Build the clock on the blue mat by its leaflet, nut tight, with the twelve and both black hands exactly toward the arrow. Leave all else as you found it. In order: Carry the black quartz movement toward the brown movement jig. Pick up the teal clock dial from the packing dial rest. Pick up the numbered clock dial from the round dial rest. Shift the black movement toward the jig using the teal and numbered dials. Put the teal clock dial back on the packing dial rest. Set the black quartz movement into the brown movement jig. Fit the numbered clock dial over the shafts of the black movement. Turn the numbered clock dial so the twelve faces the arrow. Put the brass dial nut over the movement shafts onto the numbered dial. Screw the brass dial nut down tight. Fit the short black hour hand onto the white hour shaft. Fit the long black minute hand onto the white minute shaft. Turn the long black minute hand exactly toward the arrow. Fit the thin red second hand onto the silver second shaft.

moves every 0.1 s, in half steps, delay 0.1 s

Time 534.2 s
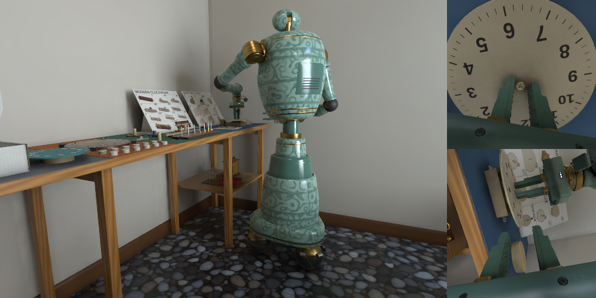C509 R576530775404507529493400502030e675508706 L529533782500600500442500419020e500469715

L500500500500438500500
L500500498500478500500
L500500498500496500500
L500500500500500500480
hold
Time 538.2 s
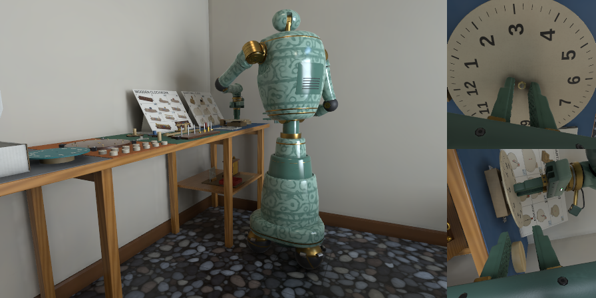C509 R576530775404507529493400502030e675508706 L529533781500600500567500426020e501473714

L502498499500454500500
L502498500500410500500
L502498500500394500500
L502498500500394502500
L500498500500392502500
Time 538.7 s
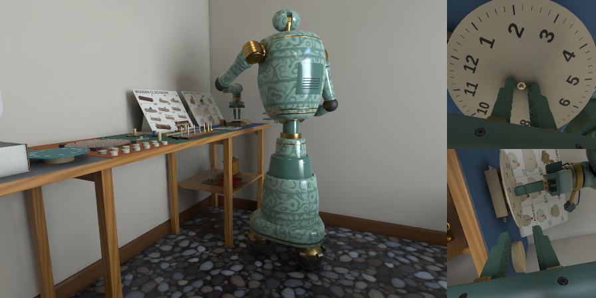C509 R576530775404507529493400502030e675508706 L529533782500600500599500489020e501472714

L500498500500392500500
L500498498500392500500
L500498498500394502500
L500500500500394502500
L500500500500394500500
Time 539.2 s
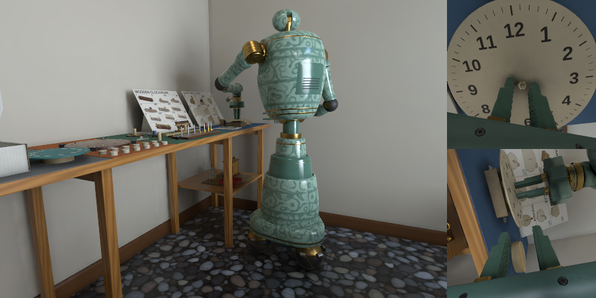C509 R576530775404507529493400502030e675508706 L529532782500600500555500584020e501471715

L500500500500392500500
L500498500500392500500
L502498500500392500500
L500500498500394500500
L500500498500394502500
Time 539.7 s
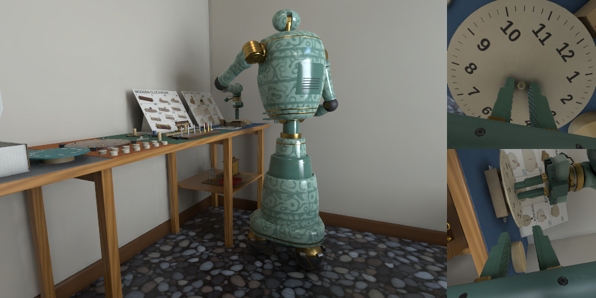C509 R576530775404507529493400502030e675508706 L529532782500600500468500595020e500471715

L500500500500394502500
L500498500500392500500
L500498500500392500500
L500498500500392500500
L500500500500394500500
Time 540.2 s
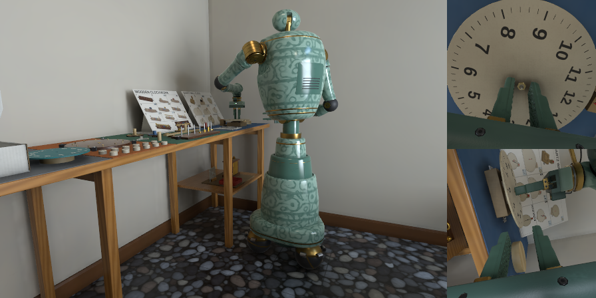C509 R576530775404507529493400502030e675508706 L529532782500600500403500524020e500470715

L500500500500394500500
L500500498500392500500
L499500498500392500500
L498502500500394500500
L500502500500394500500
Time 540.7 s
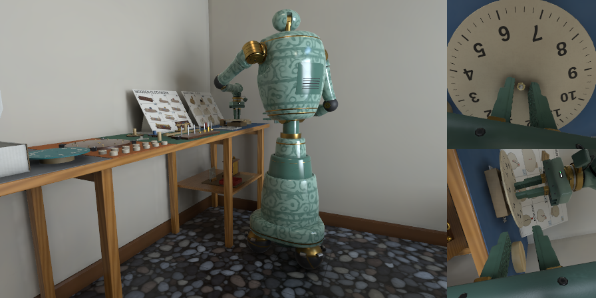C509 R576530775404507529493400502030e675508706 L529533782500600500427500432020e500469715

L502500500500400500500
L500500498500436500500
hold
hold
L500498500500500500480
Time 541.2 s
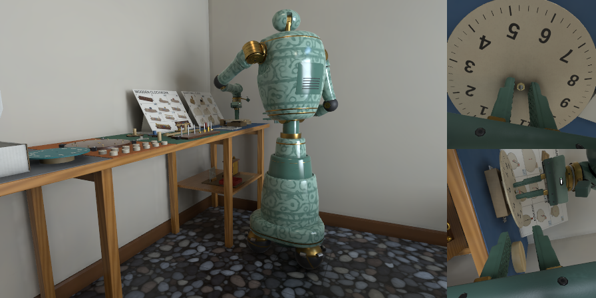C509 R576530775404507529493400502030e675508706 L529533781500600500467500406020e499469715

hold
hold
hold
L502500500500508500500
L502500500500546500500
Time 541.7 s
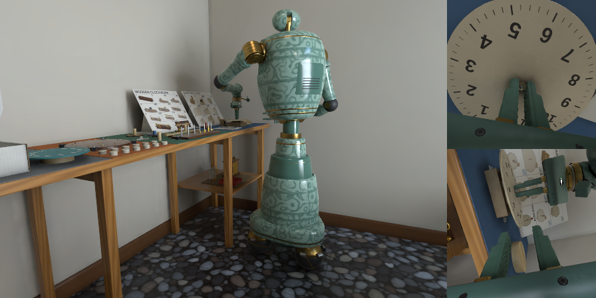C509 R576530775404507529493400502030e675508706 L529533782500600500461500408009e500469716

L500500500500584500500
L500500498500602500500
L500500498500606500500
L500500498500608500500
L500500500500608500500
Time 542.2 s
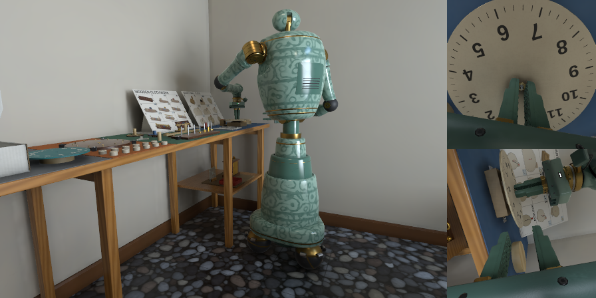C509 R576530775404507529493400502030e675508706 L529533782500600500405500469009e500470715

L500500500500608500500
L500500500500606500500
L500500498500606500500
L500500498500608500500
L500500498500608500500
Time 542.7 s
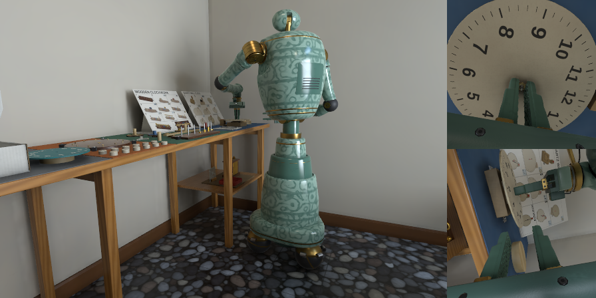C509 R576530775404507529493400502030e675508706 L529533782500600500423500564009e500470715

L500500500500606500500
L500500500500606500500
L500500500500608500500
L500500498500608500500
L500500498500606500500
